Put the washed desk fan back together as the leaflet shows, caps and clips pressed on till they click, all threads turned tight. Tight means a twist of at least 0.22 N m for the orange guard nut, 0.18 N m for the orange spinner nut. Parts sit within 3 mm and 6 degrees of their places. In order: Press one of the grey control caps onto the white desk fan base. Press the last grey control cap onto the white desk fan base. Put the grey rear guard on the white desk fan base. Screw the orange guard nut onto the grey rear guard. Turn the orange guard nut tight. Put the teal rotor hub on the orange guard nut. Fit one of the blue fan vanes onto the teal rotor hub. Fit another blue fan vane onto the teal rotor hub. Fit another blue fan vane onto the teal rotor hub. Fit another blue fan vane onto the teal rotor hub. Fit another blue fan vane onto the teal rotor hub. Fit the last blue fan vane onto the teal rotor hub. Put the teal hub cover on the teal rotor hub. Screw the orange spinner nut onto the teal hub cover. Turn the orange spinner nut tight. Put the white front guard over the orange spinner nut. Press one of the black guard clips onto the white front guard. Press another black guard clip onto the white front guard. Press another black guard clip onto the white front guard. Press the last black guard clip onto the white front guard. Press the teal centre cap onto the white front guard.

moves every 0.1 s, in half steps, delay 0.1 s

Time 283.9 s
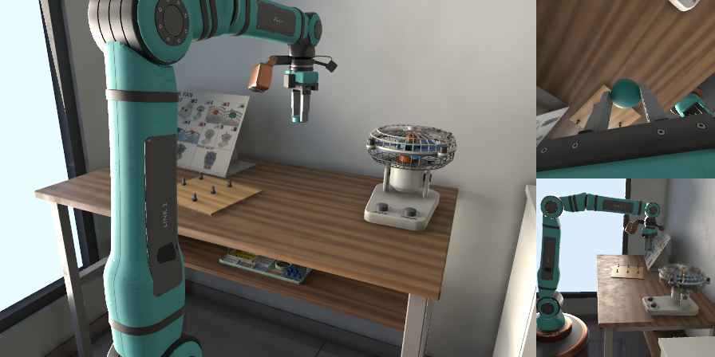C519 R532548529499600500538500407043

R673474486
R673474486
R673476486
R671476486
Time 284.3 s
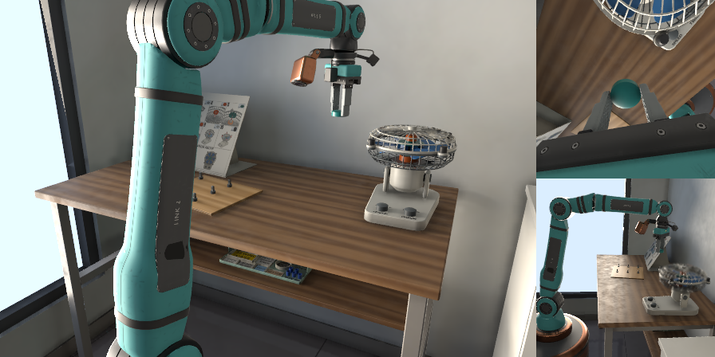C519 R559544527499600500538500407043

R671478486
R671478486
R669484486
R659492487
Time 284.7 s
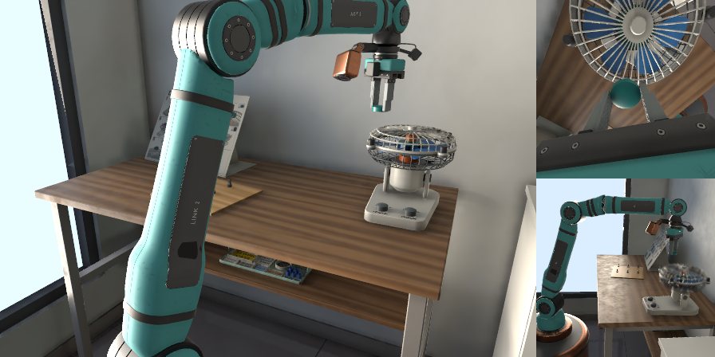C519 R586541525499600499538500407043

R620514490
R573534493
R533534496
R510520497
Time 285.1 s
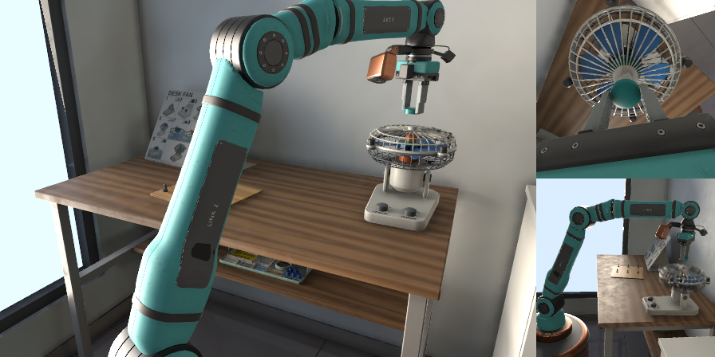C519 R602544524500600499538499407043

hold
hold
hold
hold
hold
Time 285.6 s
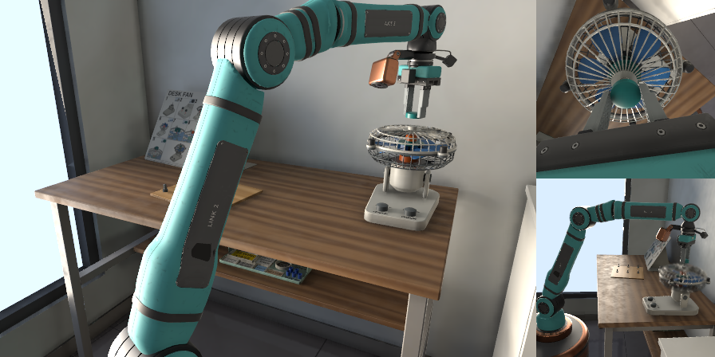C519 R603546524500600499538499407043

hold
R496496499
R494496499
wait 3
R498514498
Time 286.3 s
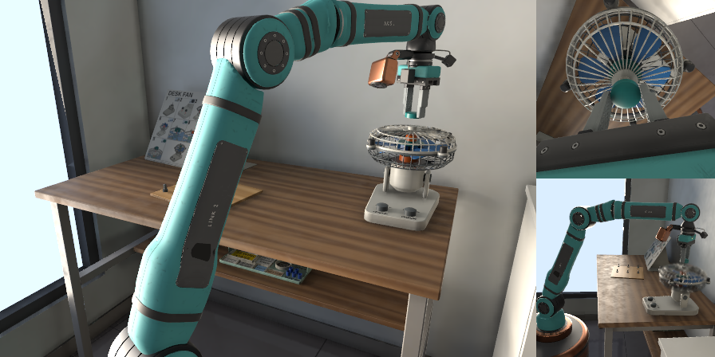C519 R602546524500600499538499407043

R498530500
R498540500
R498538500
R498532498
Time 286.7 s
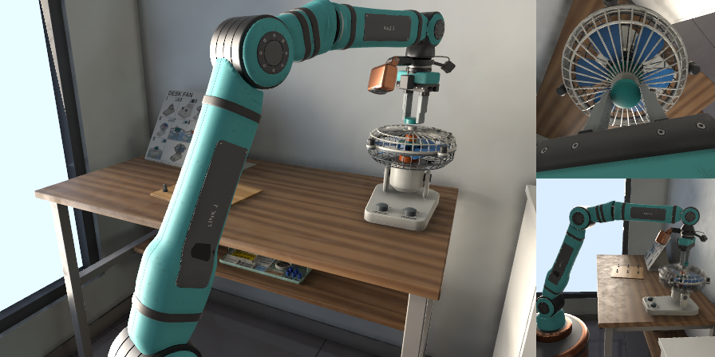C519 R602552524500600499538499407043

R498526498
R498526498
R498524498
R496522497498500500500
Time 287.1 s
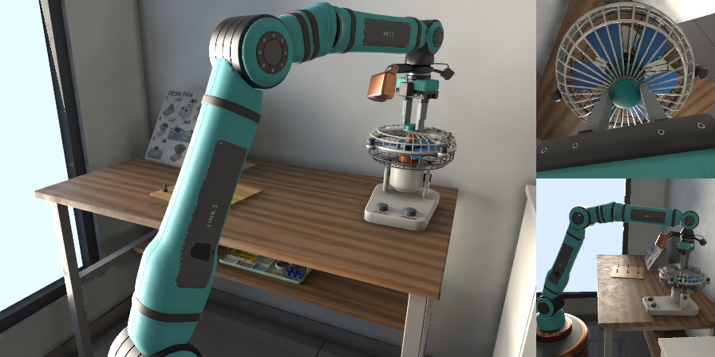C519 R602554525501600500538500407043

R496520497
R496510497
R496498497
R496496497
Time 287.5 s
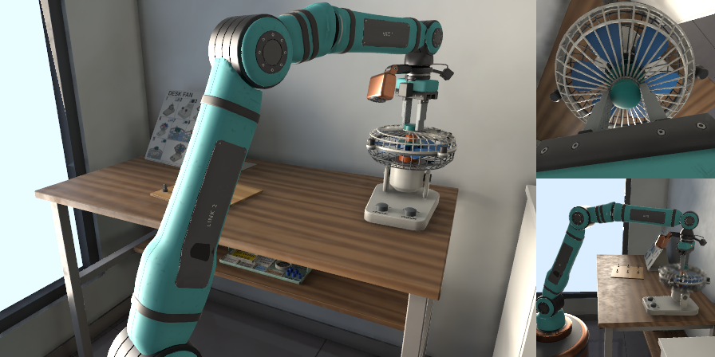C519 R602554524501600499538499407043

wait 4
R496494497
hold
hold
R496494497500502500540
R498494498500502500540
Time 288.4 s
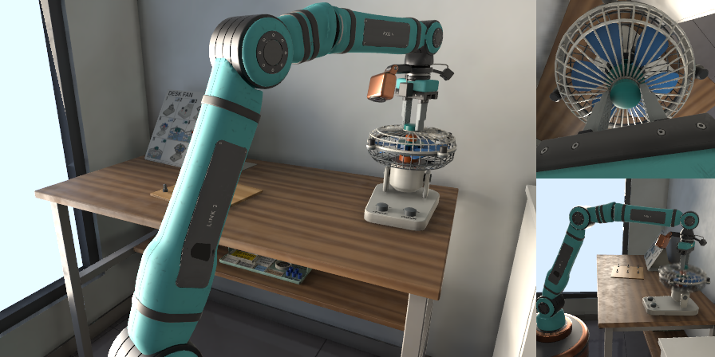C519 R602554524501600499538499407055

R498494498500500500540
R498496498500500500533
hold
hold
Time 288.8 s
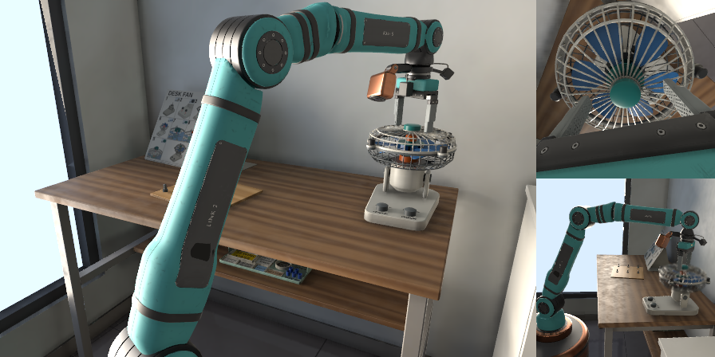C519 R602554524501600499537499407110

R498486498
R498466498
R493442493
R483420488
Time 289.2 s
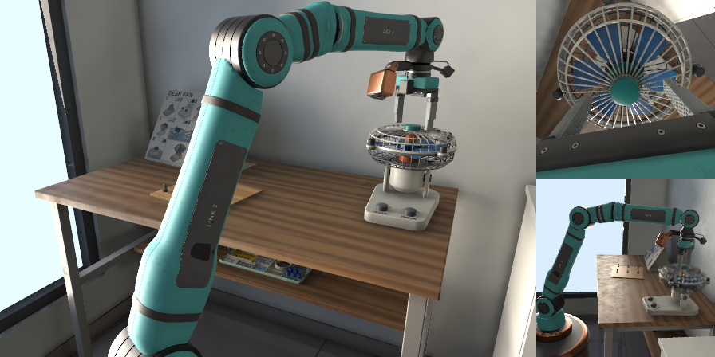C519 R602550524501600499537499407110

R471404476
R456388464
R449390459
R453406462
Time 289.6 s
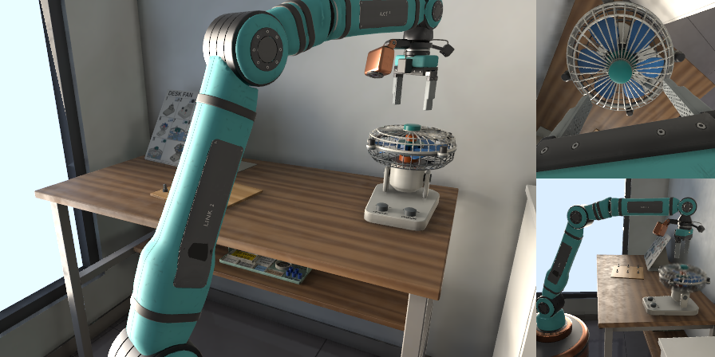C519 R596532519501600499537499407110

R465434471
R480462483
hold
hold
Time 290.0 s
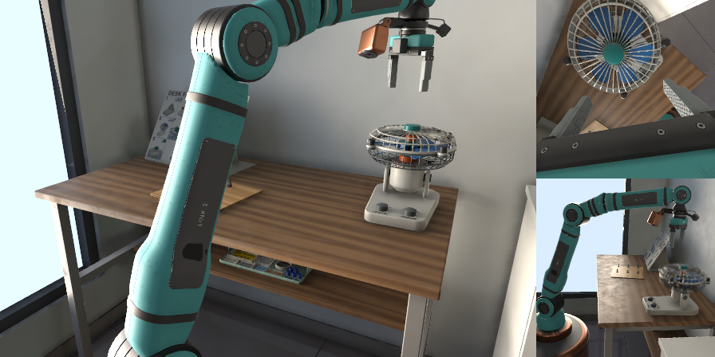C519 R593526517501600499537499407110

hold
hold
hold
hold
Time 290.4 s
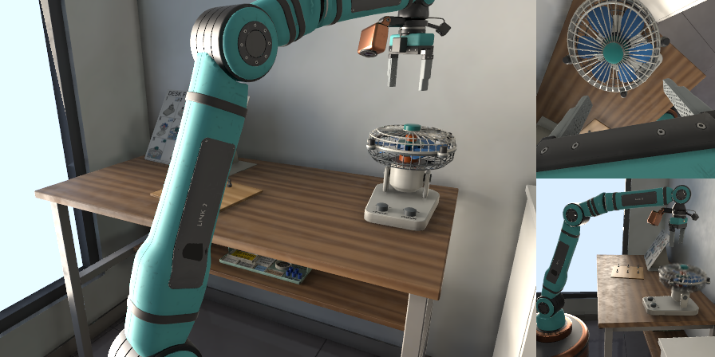C519 R593526516501600499537499407110

hold
hold
hold
hold
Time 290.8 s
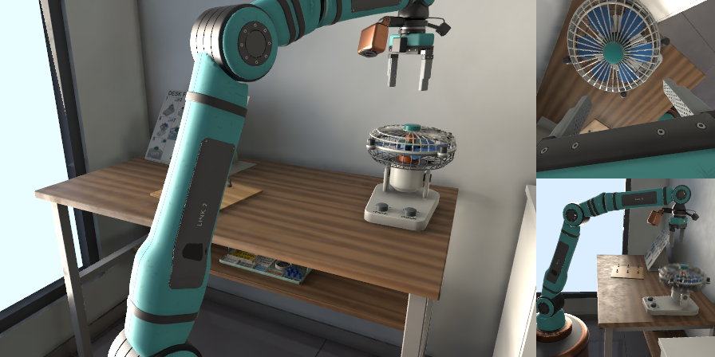C519 R593526516501600499537499407110

done
